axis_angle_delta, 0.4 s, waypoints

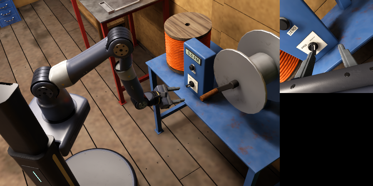R 327 -511 827, 59 -74 -33, -80 -47 -37, 56. Camera -636 -690 1865, 65 26 -71, 26 -96 -12

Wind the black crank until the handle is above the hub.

position: -6.1 -2.7 4.1; rotation: 0.00 1.00 -0.03 28.0
